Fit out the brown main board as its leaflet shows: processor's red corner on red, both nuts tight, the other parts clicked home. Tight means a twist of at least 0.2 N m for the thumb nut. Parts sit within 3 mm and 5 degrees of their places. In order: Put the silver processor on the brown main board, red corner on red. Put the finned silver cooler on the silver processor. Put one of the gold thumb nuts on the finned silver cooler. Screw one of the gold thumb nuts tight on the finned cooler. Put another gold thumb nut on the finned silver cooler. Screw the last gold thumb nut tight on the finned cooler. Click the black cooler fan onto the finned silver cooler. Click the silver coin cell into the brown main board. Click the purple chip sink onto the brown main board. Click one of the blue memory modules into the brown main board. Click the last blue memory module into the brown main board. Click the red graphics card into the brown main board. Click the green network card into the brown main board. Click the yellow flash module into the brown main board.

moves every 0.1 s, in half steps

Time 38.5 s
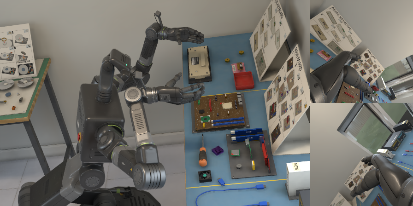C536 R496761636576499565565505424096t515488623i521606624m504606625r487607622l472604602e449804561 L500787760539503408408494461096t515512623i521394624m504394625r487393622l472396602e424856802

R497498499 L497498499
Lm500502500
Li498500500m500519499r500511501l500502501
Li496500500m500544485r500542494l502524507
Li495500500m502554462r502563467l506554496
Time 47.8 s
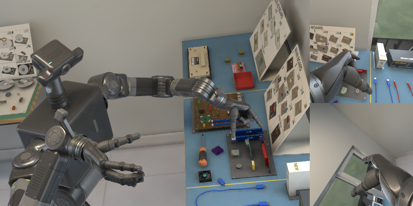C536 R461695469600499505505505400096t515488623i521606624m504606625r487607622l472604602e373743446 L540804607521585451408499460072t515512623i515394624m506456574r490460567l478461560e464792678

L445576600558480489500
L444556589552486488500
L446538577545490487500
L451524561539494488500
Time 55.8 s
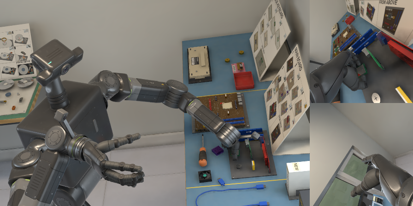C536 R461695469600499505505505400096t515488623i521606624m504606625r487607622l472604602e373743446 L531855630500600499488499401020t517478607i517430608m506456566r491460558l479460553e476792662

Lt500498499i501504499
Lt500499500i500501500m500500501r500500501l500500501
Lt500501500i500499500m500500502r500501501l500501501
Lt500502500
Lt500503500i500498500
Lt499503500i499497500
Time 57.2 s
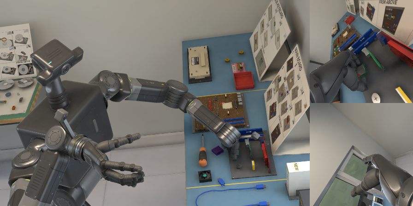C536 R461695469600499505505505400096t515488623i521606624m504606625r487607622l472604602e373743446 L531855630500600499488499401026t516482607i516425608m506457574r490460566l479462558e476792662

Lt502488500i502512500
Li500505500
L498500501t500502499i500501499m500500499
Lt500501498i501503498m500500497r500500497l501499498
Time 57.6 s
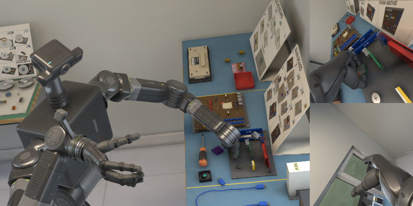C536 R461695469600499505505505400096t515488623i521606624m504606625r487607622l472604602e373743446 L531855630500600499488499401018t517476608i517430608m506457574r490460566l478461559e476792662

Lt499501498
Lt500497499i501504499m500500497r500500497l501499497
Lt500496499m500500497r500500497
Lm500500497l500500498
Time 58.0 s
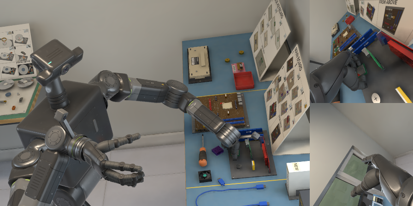C536 R461695469600499505505505400096t515488623i521606624m504606625r487607622l472604602e373743446 L531855630500600499488499401019t517477606i518431607m506457570r490460562l479460556e476792662

Li500504499m500500497r500500497l500500498
Lm500500497l500500498
Le493514495
Lm500499498r500499498l500499498e481534490
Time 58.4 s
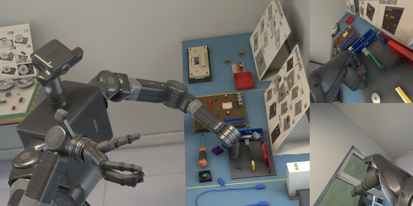C536 R461695469600499505505505400096t515488623i521606624m504606625r487607622l472604602e373743446 L531855630500600499488499401018t517477607i517431607m506456567r490460560l479460554e476793661

Le474546485
Le472548481
Lm500500499r500499499e472546477
Le471544472
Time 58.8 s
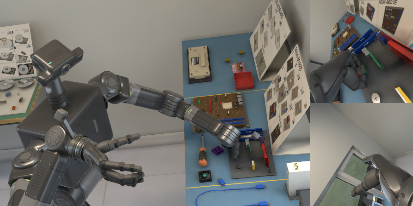C536 R461695469600499505505505400096t515488623i521606624m504606625r487607622l472604602e373743446 L531855630500600499488499401019t517477607i517431607m506455565r490459558l478459552e470802658

Le470544466
Le471542463
Le472542461
L498500501500500500500e473538458
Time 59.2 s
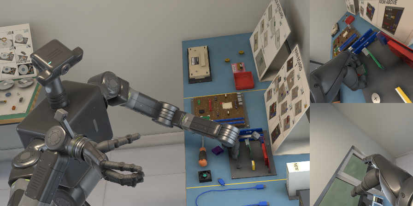C536 R461695469600499505505505400096t515488623i521606624m504606625r487607622l472604602e373743446 L531855630500600499488499401018t517476607i517431607m506456564r490458558l478459552e464811651

Le473536453
Le472532449
Le473530446
Le475526445
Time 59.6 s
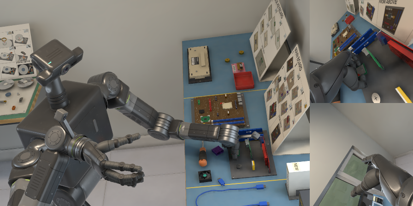C536 R461695469600499505505505400096t515488623i521606624m504606625r487607622l472604602e373743446 L531855630499600499488499401018t517476606i517431607m506456564r490458558l478459552e459817641

Le478524442
Le478520439
Le479514436
L498492501e487508455
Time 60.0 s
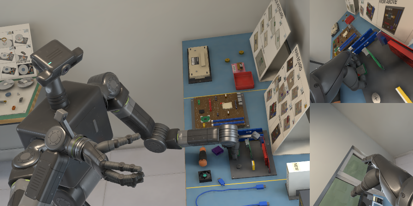C536 R461695469600499505505505400096t515488623i521606624m504606625r487607622l472604602e373743446 L531855630499600499488499401018t517476606i517431607m506456564r490458558l478459552e454821629

L499480503e498502480
L500472509500506500500
L502468517500516500500
L500472530500524500500
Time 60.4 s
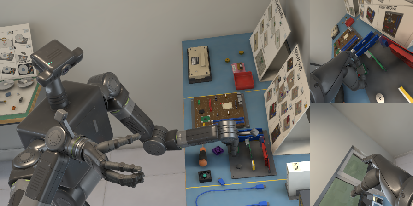C536 R461695469600499505505505400096t515488623i521606624m504606625r487607622l472604602e373743446 L531851631499600499483499401018t517476606i517431608m506456564r490458558l478459552e453822628

L500474538500532500500e481506540
L500476550500536500500e476508547
L500478559500536500500
L500482571500536500500
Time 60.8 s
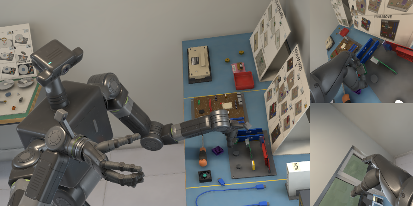C536 R461695469600499505505505400096t515488623i521606624m504606625r487607622l472604602e373743446 L531846641499600499460499408018t517476606i517431608m506456564r490458558l478459552e449823638

L501484577499538498500
L501488581499538498500
L501490586499536498500
L500490589500536500500
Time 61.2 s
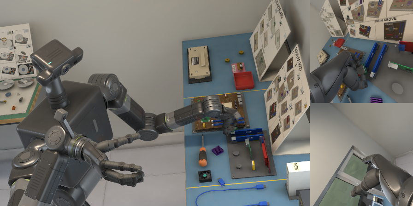C536 R461694469600499505505505400096t515488623i521606624m504606625r487607622l472604602e373743446 L531844657499600499437499422018t517476606i517431608m506456564r490458558l478459552e443822654

L499492591500538500500
L500496593501538497500e465474578
L500500593501538497500
L500502593500538500500
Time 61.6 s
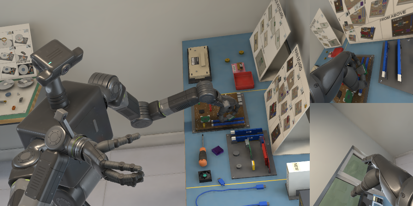C536 R461695469600499505505505400096t515488623i521606624m504606625r487607622l472604602e373743446 L531843677499600500418499443018t517476606i517431608m506456564r490458558l478459552e436817669

L500504589500536500500
L501506586499536498500
L502508579499538498500
L500508572500538500500
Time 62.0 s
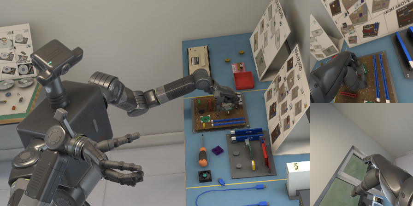C536 R461694469600499505505505400096t515488623i521606624m504606625r487607622l472604602e373743446 L532844692499600499407499463018t517476606i517431608m506456564r490458558l478459552e432810681

L499510566502536499500
L500512555501534497500
L500512543499534498500
L500514534500528500500
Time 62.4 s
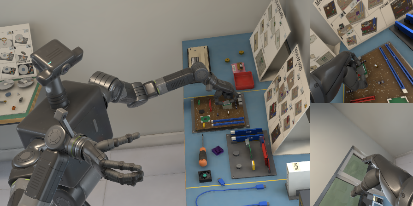C536 R461694470600499505505505400096t515488623i521606624m504606625r487607622l472604602e373743446 L532847706500600499400500491018t517476606i517431608m506456564r490458558l478459552e433803687

L500516525500522500500
L500518513502514499500
L500518504
L499512498
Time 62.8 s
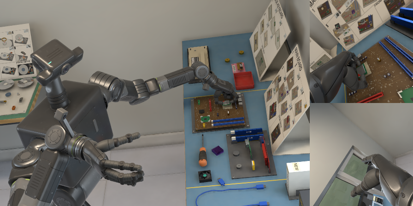C536 R461694470600499505505505400096t515488623i521606624m504606625r487607622l472604602e373743446 L532851710500600500400500502018t516476607i517431608m506456564r490458558l478459552e435802688

L501506497
L501500497
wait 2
L499498498
hold
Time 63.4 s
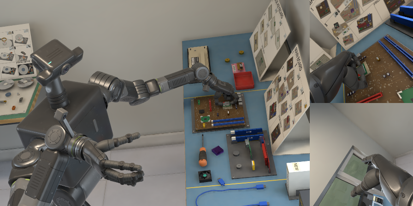C536 R461694470600499505505505400096t515488623i521606624m504606625r487607622l472604602e373743446 L532852710500600500400500502018t516476607i517431608m506456564r490458558l478459552e435802687

hold
L500498496
hold
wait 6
L504498498504500500500
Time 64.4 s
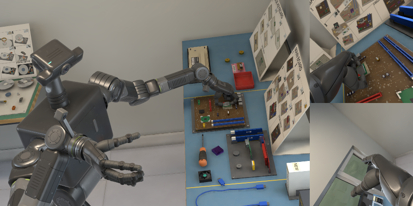C536 R461694470600499505505505400096t515488623i521606624m504606625r487607622l472604602e373743446 L532852710500600500400500502018t516476607i517431608m506456564r490458558l478459552e435802687

L504498495509500500500
L506498494511500499500
L503500496507498501500
L501502497
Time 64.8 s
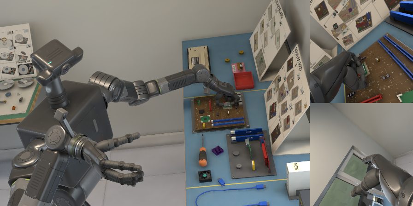C536 R461694470600499505505505400096t515488623i521606624m504606625r487607622l472604602e373743446 L533853710500600506400500501018t516476607i517431608m506456564r490458558l478459552e435803687

L501502497
L501504497
hold
L499502498
